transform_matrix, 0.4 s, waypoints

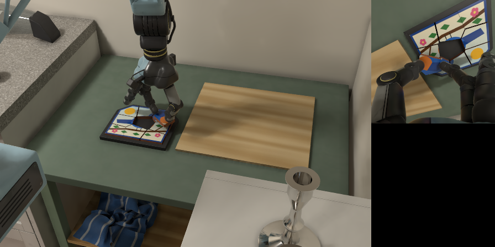R 637 -141 846, 0 -1 -100, 41 91 -1, 32, tips 0 -31 176, 30 107 171, 0 24 179, -30 108 170. Camera -246 -537 1587, 73 27 -63, 32 -95 -3
matrix: -0.914 0.406 -0.004 0.637 0.406 0.914 -0.007 -0.141 0.001 -0.008 -1.000 0.846; gripper: 0.032; thumb: 0.000 -0.031 0.176; index: 0.030 0.107 0.171; middle: 0.000 0.024 0.179; ring: -0.030 0.108 0.170

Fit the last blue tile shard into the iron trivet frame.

matrix: -0.999 0.044 -0.002 0.622 0.044 0.999 -0.005 -0.091 0.001 -0.005 -1.000 0.838; gripper: 0.017; thumb: 0.000 -0.023 0.174; index: 0.030 0.109 0.170; middle: 0.000 0.010 0.174; ring: -0.030 0.109 0.169
